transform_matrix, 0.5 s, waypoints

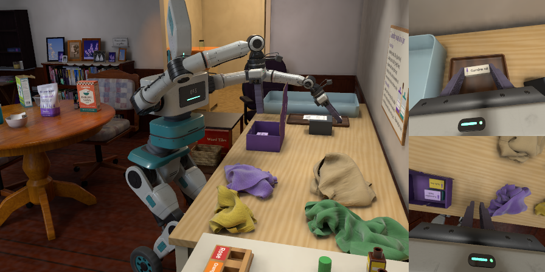R 557 -98 232, 8 3 -100, 33 -94 0, 16. L 642 657 27, 60 25 -76, 38 -92 0, 74. Base. Camera 1245 -1409 609, -56 76 -31, 81 59 -3
right matrix: 0.941 0.328 0.084 0.557 0.327 -0.945 0.030 -0.098 0.089 -0.001 -0.996 0.232; gripper: 0.016
left matrix: 0.704 0.384 0.598 0.642 0.293 -0.923 0.248 0.657 0.647 0.001 -0.763 0.027; gripper: 0.074
base: 0.000 0.000 0.000

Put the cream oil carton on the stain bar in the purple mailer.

right matrix: 0.941 0.328 0.089 0.557 0.326 -0.945 0.032 -0.098 0.094 -0.001 -0.996 0.231
left matrix: 0.705 0.392 0.591 0.642 0.301 -0.920 0.251 0.657 0.642 0.001 -0.767 0.074; gripper: 0.072
